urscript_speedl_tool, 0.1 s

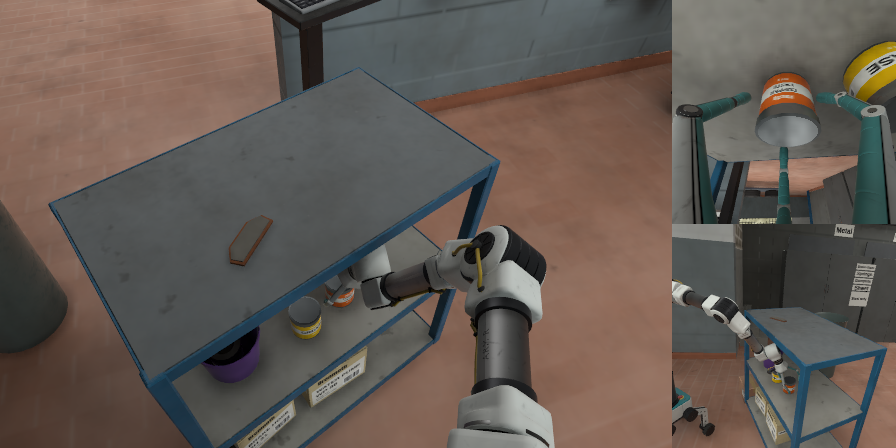R 7 1104 736, -23 89 41, -97 -24 -3, 111, tips 0 -62 200, 53 31 199, -54 31 200. Base. Camera 1774, 0 76 65, 100 0 0

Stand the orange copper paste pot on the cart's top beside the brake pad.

speedl(in_tool([0.011, 0.004, 0.001, -0.02, 0.10, 0.01]), a=5)
rq_move(108)
set_thumb([0.000, -0.086, 0.000])
set_index([0.111, 0.069, 0.000])
set_middle([-0.115, 0.062, 0.000])
set_base([0.000, 0.000, 0.00])
